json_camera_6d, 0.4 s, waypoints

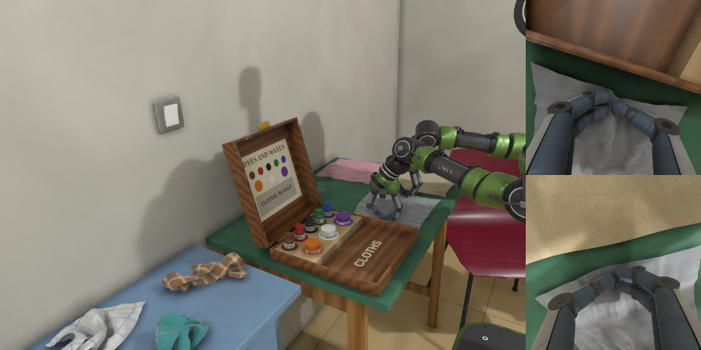R 518 63 1316, 11 94 33, 63 19 -75, 2, tips 0 -7 139, 12 12 143, -12 11 143. L 389 136 1159, 11 94 33, -89 -5 46, 2, tips 0 8 139, 12 -11 142, -12 -12 143. Base. Camera 1357, -10 -93 -34
{"right": {"position": [0.518, 0.063, 1.316], "rotation": [0.770, -0.291, 0.568, 0.629, 0.194, -0.753], "gripper": 0.002, "thumb": [0.000, -0.007, 0.139], "index": [0.012, 0.012, 0.143], "middle": [-0.012, 0.011, 0.143]}, "left": {"position": [0.389, 0.136, 1.159], "rotation": [-0.447, 0.341, -0.827, -0.887, -0.054, 0.458], "gripper": 0.002, "thumb": [0.000, 0.008, 0.139], "index": [0.012, -0.011, 0.142], "middle": [-0.012, -0.012, 0.143]}, "base": [0.000, 0.000, 0.000]}

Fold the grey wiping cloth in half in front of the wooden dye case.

{"right": {"position": [0.518, 0.063, 1.316], "rotation": [0.770, -0.291, 0.568, 0.629, 0.194, -0.753], "gripper": 0.030, "thumb": [0.000, -0.025, 0.146], "index": [0.012, 0.024, 0.147], "middle": [-0.012, 0.022, 0.146]}, "left": {"position": [0.389, 0.136, 1.158], "rotation": [-0.447, 0.341, -0.827, -0.888, -0.055, 0.457], "gripper": 0.021, "thumb": [0.000, 0.021, 0.145], "index": [0.012, -0.021, 0.146], "middle": [-0.012, -0.020, 0.146]}, "base": [0.000, 0.000, 0.000]}
